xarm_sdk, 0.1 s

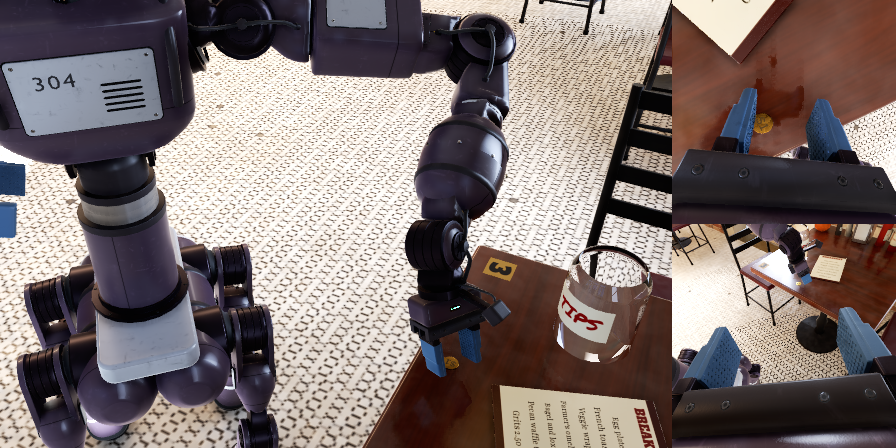R 453 -87 363, 3 97 -26, 99 0 12, 94. L 562 439 48, 41 6 -91, 15 -99 0, 50. Camera 1154 76 782, -77 24 -59, 30 95 0
right.set_servo_cartesian([452.9, -87.0, 363.2, 154.2, -73.5, 114.7])
right.set_gripper_position(850)
left.set_servo_cartesian([562.1, 439.3, 48.4, -179.9, -24.3, 8.7])
left.set_gripper_position(450)

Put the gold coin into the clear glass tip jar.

right.set_servo_cartesian([453.0, -86.8, 363.1, 154.3, -73.5, 114.6])
left.set_servo_cartesian([537.9, 454.8, 48.8, -179.9, -24.2, 8.8])
